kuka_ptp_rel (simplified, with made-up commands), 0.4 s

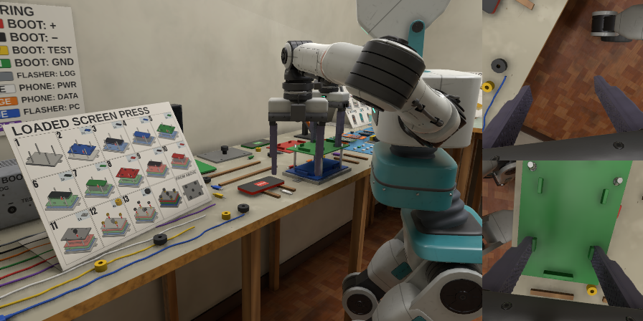R joints 103 48 -78 136 112 -99 30, 281 -163 105, 0 0 -100, 87 -49 0, 84. L joints 131 61 -108 127 -64 93 -18, 330 243 128, 0 0 -100, -99 -16 0, 89. Torso joints 281. Base. Camera 233 1056 390, 26 -92 -28, -96 -27 -1

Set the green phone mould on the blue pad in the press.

R: PTP_REL {A1 -0.70, A2 0.06, A3 -0.48, A4 0.50, A5 -1.00, A6 0.47, A7 0.18}
R: GRIP(69.8)
